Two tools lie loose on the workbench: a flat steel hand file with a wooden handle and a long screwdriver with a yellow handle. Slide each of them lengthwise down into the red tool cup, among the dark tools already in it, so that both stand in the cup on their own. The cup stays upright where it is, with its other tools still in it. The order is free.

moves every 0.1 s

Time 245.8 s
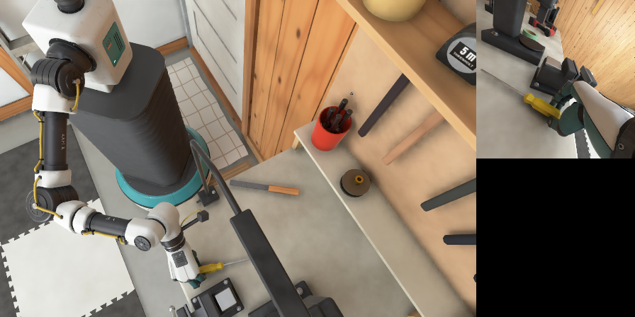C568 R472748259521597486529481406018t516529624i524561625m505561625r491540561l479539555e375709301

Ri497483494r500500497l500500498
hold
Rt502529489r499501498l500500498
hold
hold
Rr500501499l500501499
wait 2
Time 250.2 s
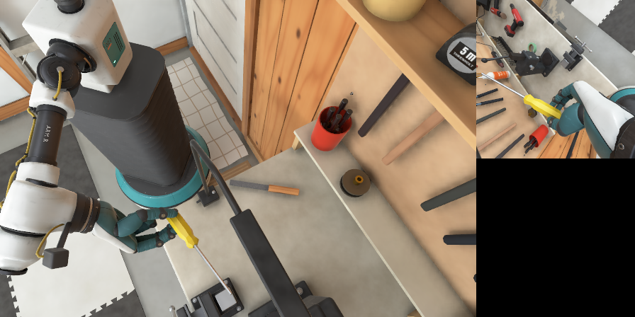C568 R470646277592518535502586450017t515529624i523561626m505561625r490543556l478542551e382678293

R500461522515503487500
R502459528514502486500
R503458532514502486500
R505459537513501486500
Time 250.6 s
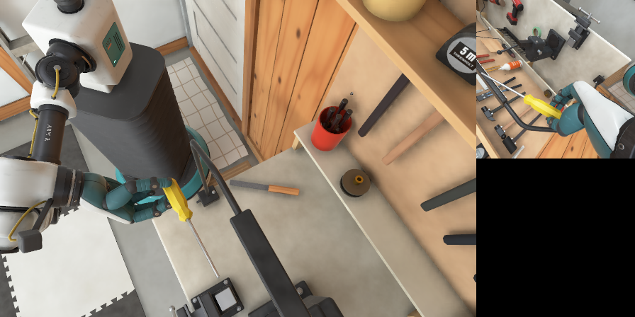C568 R470630288594494533517593468017t515529624i523561626m505561625r490543556l478542551e386677293

R506461541514499486500
R507464544514498486500
R508466547515497487500
R512471548516497489500
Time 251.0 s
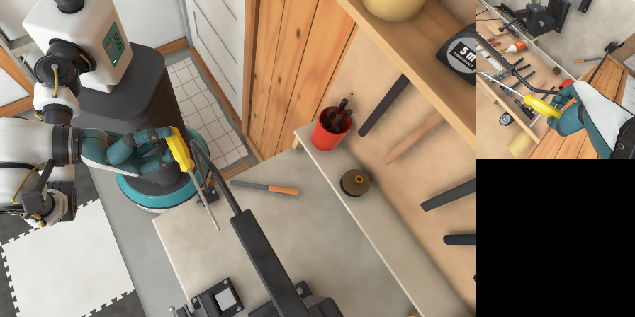C568 R472617303591473532532593485017t515529624i523561626m505561625r490543556l478542551e394677294

R516477549517497491500
R522485548518497494500
R526492547518497497500
R530498546519498499500
